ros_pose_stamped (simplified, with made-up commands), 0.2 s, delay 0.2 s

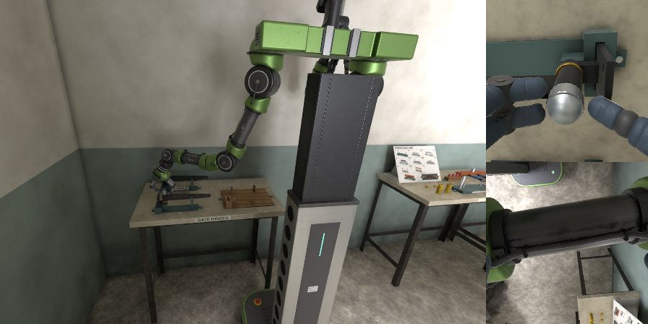R 271 -206 1625, 0 0 -100, 100 0 0, 126, tips 0 -75 146, 12 74 147, -12 74 147. L 352 678 947, -1 -7 -100, 13 99 -7, 31, tips 0 24 129, 12 -23 131, -12 -24 131. Base. Camera -840 468 1584, 92 -18 -35, -18 -98 5
right_pose: {position: {x: 0.2707, y: -0.2059, z: 1.6245}, orientation: {x: 0.707, y: 0.707, z: -0.001, w: 0.000}}
right_gripper: {position: 0.1261}
right_thumb: {thumb_x: 0.0000, thumb_y: -0.0748, thumb_z: 0.1456}
right_index: {index_x: 0.0115, index_y: 0.0736, index_z: 0.1467}
right_middle: {middle_x: -0.0115, middle_y: 0.0736, middle_z: 0.1467}
left_pose: {position: {x: 0.3523, y: 0.6776, z: 0.9470}, orientation: {x: -0.063, y: -0.997, z: 0.037, w: 0.002}}
left_gripper: {position: 0.0307}
left_thumb: {thumb_x: 0.0000, thumb_y: 0.0245, thumb_z: 0.1290}
left_index: {index_x: 0.0115, index_y: -0.0231, index_z: 0.1310}
left_middle: {middle_x: -0.0115, middle_y: -0.0235, middle_z: 0.1310}
base: {forward: 0.0000, left: 0.0000, turn_left: 0.000}

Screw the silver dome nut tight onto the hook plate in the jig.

right_pose: {position: {x: 0.2710, y: -0.2056, z: 1.6245}, orientation: {x: 0.707, y: 0.707, z: -0.001, w: 0.000}}
left_pose: {position: {x: 0.3519, y: 0.6773, z: 0.9470}, orientation: {x: 0.378, y: -0.925, z: 0.034, w: -0.011}}
left_gripper: {position: 0.0305}
left_thumb: {thumb_x: 0.0000, thumb_y: 0.0247, thumb_z: 0.1290}
left_index: {index_x: 0.0115, index_y: -0.0226, index_z: 0.1309}
left_middle: {middle_x: -0.0115, middle_y: -0.0237, middle_z: 0.1309}
base: {forward: 0.0000, left: -0.0001, turn_left: 0.000}
